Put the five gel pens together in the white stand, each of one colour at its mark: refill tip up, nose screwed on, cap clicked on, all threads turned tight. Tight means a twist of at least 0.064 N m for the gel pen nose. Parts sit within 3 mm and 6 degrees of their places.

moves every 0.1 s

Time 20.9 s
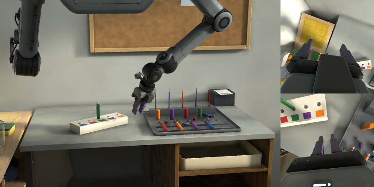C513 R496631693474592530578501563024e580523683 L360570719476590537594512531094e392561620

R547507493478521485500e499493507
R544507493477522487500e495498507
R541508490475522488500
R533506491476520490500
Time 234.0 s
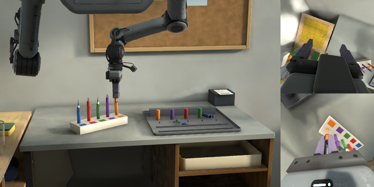C513 R468618716500600501483500401013e537527702 L360570719476590537594512531094e392561620

R500500499499552500500e499501499
R500500500499552500500e499501499
R500500500499552500500e499499501
R500500499499551500500e500499501
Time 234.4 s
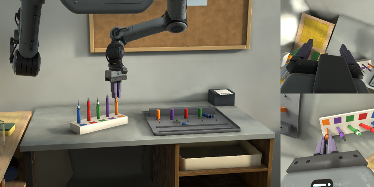C513 R468618716500600500418500443013e536527702 L360570719476590537594512531094e392561620

R500500499499541500500
R500500499500528500510
R500500500500514500507
R500500500
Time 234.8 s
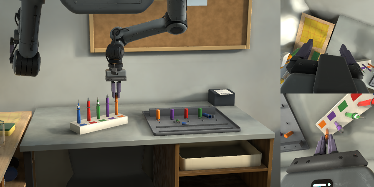C513 R468618716500600501401500484013e537528701 L360570719476590537594512531094e392561620

hold
hold
hold
hold
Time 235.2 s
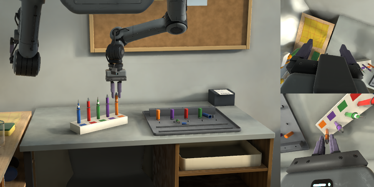C513 R468618716500600500401500484020e537528701 L360570719476590537594512531094e392561620

hold
R500500500500478500500
R500501500500455500500
R500500501500448500500e498486510
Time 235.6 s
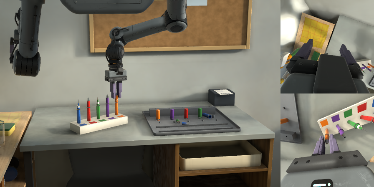C513 R468619716500600500417500444020e536526703 L360570719476590537594512531094e392561620

R500500500500447500500
R500500500500447500500
R500500499500447500500
R500500500500447500500e495484510
